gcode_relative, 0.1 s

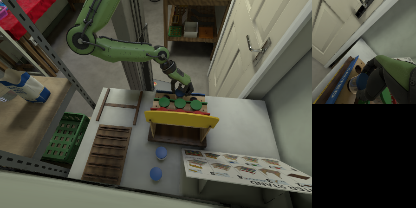R 279 -332 125, 2 -25 -97, 99 12 -1, 44, tips 15 17 124, 24 76 125, 6 76 125, -10 42 56. Base. Camera 336 -775 741, -21 48 -85, 95 31 -6

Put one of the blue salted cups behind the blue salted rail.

G91 G1 X0.7 Y-0.1 Z-1.6 A0.0 B0.0 C0.0 S29.6
